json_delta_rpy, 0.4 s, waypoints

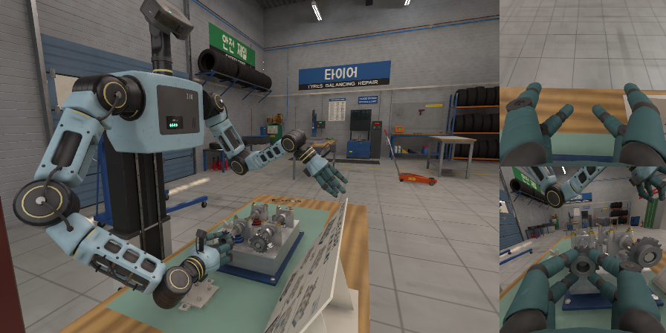R 297 -62 116, -1 100 2, 100 1 -7, 12, tips 19 -13 131, 19 15 130, -19 14 130, -19 -13 131. L 593 203 245, 70 3 -71, 2 -100 -2, 112, tips 19 66 131, 19 -66 131, -19 -22 132, -19 23 131. Base. Camera 666 -664 463, -41 89 -17, 91 42 -1

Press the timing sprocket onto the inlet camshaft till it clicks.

{"right": {"position": {"x": 0.0, "y": 12.6, "z": 0.6}, "grip": 0.00, "thumb": {"thumb_x": -0.1, "thumb_y": 7.6, "thumb_z": -2.7}, "index": {"index_x": 1.0, "index_y": -12.9, "index_z": -5.5}, "middle": {"middle_x": 1.0, "middle_y": -10.9, "middle_z": -4.6}, "ring": {"ring_x": 1.0, "ring_y": 12.0, "ring_z": -5.0}}, "left": {"position": {"x": 0.0, "y": 0.1, "z": 0.0}, "thumb": {"thumb_x": -0.1, "thumb_y": -0.3, "thumb_z": -0.7}, "index": {"index_x": 0.0, "index_y": 0.1, "index_z": 0.1}, "middle": {"middle_x": 0.0, "middle_y": -0.2, "middle_z": 0.0}, "ring": {"ring_x": 0.0, "ring_y": 0.1, "ring_z": -0.1}}, "base": {"forward": -0.1, "left": 0.1, "turn_left": 0.0}}
